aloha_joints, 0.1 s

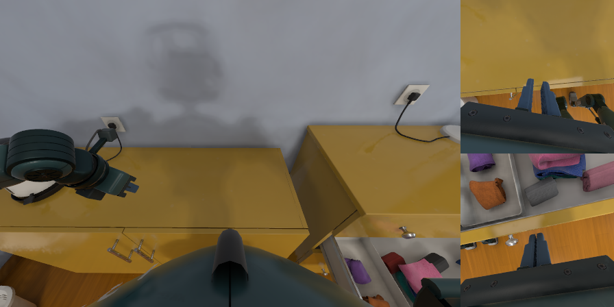R joints 110 140 -145 66 121 -42 -88, -25 -646 144, 34 0 -94, 0 -100 0, 2. L joints 78 80 -77 143 70 -82 44, 354 272 449, 38 -1 -93, -31 -94 -12, 15. Torso joints 428. Base. Head 0 43. Camera 112 0 798, 73 0 -68, 0 -100 0
[1.362, 1.397, -1.345, 2.501, 1.222, -1.433, 0.772, 0.13, 1.914, 2.442, -2.528, 1.151, 2.106, -0.724, -1.535, 0.02, 0.428, 0.000, 0.000, 0.000, -0.001, 0.752]

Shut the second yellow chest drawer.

[1.362, 1.397, -1.345, 2.501, 1.222, -1.433, 0.772, 0.13, 1.921, 2.436, -2.530, 1.159, 2.103, -0.719, -1.523, 0.05, 0.428, 0.000, 0.000, 0.000, 0.000, 0.752]
